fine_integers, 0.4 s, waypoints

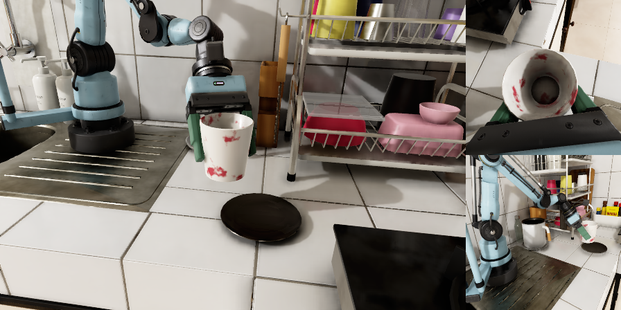R 425 79 111, 57 -20 -80, -33 -94 0, 76. Camera 800 -201 317, -71 56 -42, 61 79 3
42533,7872,11058,28382,-4804,9522,7561

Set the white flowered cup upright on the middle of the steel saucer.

47747,10814,9075,29908,763,10160,7000
